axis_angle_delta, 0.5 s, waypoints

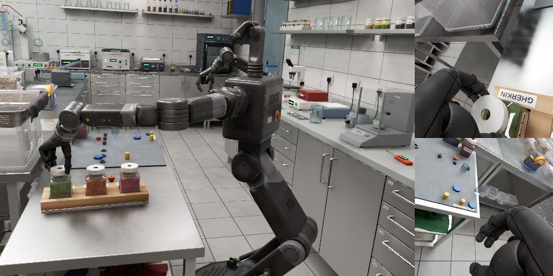R 398 -336 304, 0 0 -100, 97 25 0, 30, tips 15 25 125, 24 69 126, 6 69 125, -10 40 66, -21 39 60. L 422 660 136, -4 -1 -100, -100 0 4, 50, tips 15 -13 125, 24 -79 125, 5 -78 124, -10 -43 56, -22 -42 51. Base. Camera -531 1485 585, 43 -86 -26, -89 -45 5

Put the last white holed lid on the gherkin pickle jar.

right rotation: -0.76 -0.57 0.31 0.1; gripper: 3.0; thumb: 0.0 0.0 0.0; index: 0.0 0.0 0.0; middle: 0.0 0.0 0.0; ring: 0.0 0.1 -0.1; little: 0.0 0.0 0.0
left position: -0.2 -0.1 -0.1; rotation: -0.06 0.01 -1.00 29.5; gripper: 3.6; thumb: 0.3 -4.4 -1.5; index: -0.2 2.5 -0.6; middle: 0.1 2.3 -0.7; ring: 0.0 0.0 0.0; little: 0.0 0.0 0.0
base: 0.0 0.1 0.0
